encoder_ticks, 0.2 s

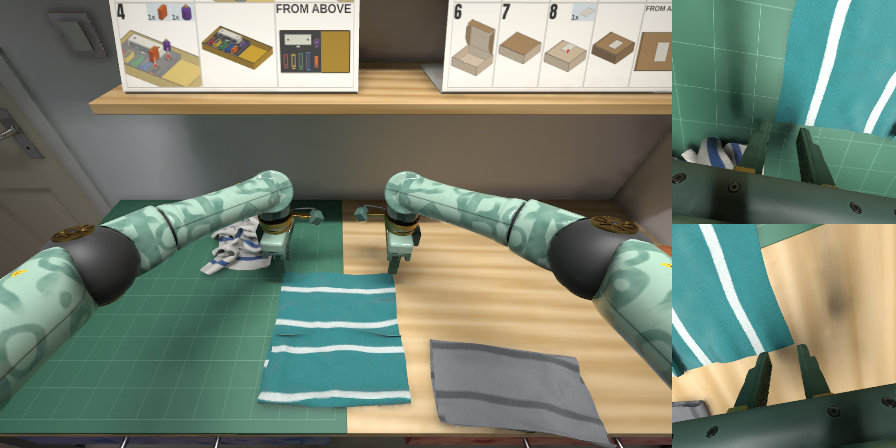R joints 81 16 -92 56 108 -91 -17, 588 -133 837, -1 0 -100, 100 -8 -1, 30. L joints 78 13 -86 53 104 -95 -26, 591 126 836, -1 0 -100, -100 8 1, 30. Torso joints 328. Base. Head 0 43. Camera 153 0 1369, 73 0 -68, 0 -100 0
2972,2226,997,2684,3276,1017,1857,30,2940,2198,1070,2647,3235,969,1754,30,328,0,0,2048,2049,2537

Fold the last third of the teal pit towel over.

2960,2218,999,2667,3265,1027,1827,30,2929,2193,1068,2637,3218,988,1753,30,328,0,0,2048,2049,2538
